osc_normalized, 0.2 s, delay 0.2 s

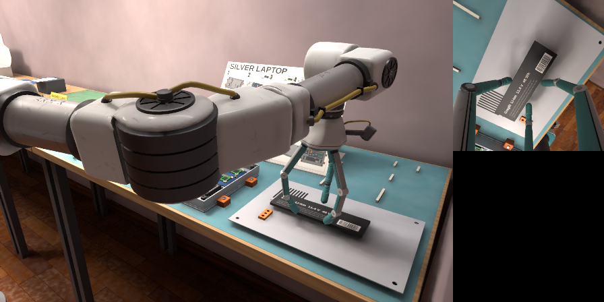R 470 -641 43, 0 0 -100, -100 5 0, 70, tips 0 -48 199, 32 20 199, -32 20 199. Base. Camera -113 -816 418, 76 52 -39, 56 -83 -1

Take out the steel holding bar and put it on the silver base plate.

[0.000, 0.000, 0.000, 0.000, 0.000, 0.000, -0.02, 0.000, 0.000, 0.000, 0.021, 0.009, 0.003, -0.025, 0.010, 0.002, 0.000, 0.000, 0.000]
